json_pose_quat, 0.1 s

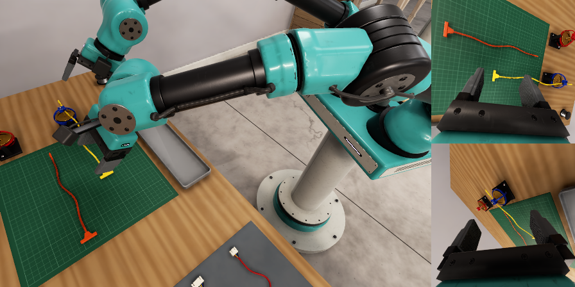R 913 -113 977, 64 6 -77, -77 9 -63, 94. L 902 99 944, 58 0 -81, 38 -89 27, 68. Camera 776 469 1351, -24 -62 -75, -95 29 6
{"right": {"position": [0.913, -0.113, 0.977], "rotation": [0.272, -0.640, 0.688, -0.207], "gripper": 0.094}, "left": {"position": [0.902, 0.099, 0.944], "rotation": [0.074, 0.925, 0.227, 0.297], "gripper": 0.068}}

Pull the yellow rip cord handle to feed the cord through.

{"right": {"position": [0.903, -0.117, 0.989], "rotation": [0.271, -0.640, 0.688, -0.206]}, "left": {"position": [0.888, 0.093, 0.966], "gripper": 0.094}}
